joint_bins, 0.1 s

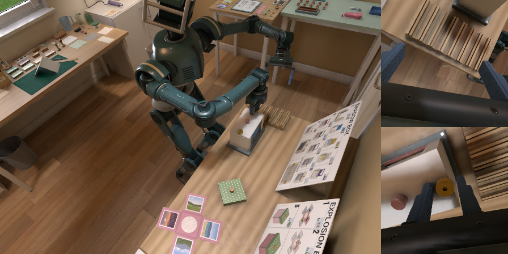R joints 89 10 -88 87 -91 92 -96, 446 22 142, 0 0 -100, 13 99 0, 35. L joints 61 64 -53 106 -79 75 -38, 466 228 180, 16 -54 -82, -96 -28 -1, 110. Torso joints 392. Base. Camera 729 -748 1011, -44 46 -77, 81 58 -12

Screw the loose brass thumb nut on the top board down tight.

128 128 128 128 128 128 93 82 128 128 128 128 128 128 128 255 128 128 128 128
